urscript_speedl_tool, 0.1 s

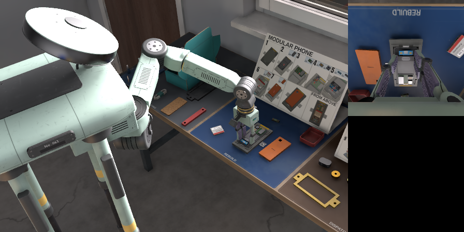R 127 1276 1268, 0 100 0, -67 0 74, 40. Base. Camera 1315, -9 66 74, 99 13 0

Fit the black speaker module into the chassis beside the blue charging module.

speedl(in_tool([0.000, 0.000, 0.000, -0.02, 0.00, 0.00]), a=5)
rq_move(148)
set_base([0.000, 0.000, 0.00])
